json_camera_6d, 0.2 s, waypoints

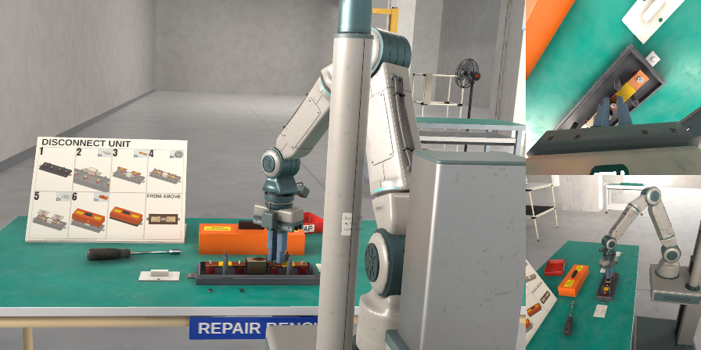R 32 191 1373, -4 98 18, 80 14 -59, 13. Base. Camera 1339, 4 -98 -18
{"arm": {"position": [0.032, 0.191, 1.373], "rotation": [0.602, -0.123, 0.789, 0.798, 0.141, -0.586], "gripper": 0.013}, "base": [0.000, 0.000, 0.000]}

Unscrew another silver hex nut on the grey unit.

{"arm": {"position": [0.036, 0.191, 1.372], "rotation": [0.902, -0.045, 0.429, 0.430, 0.183, -0.884], "gripper": 0.013}, "base": [0.000, 0.000, 0.000]}
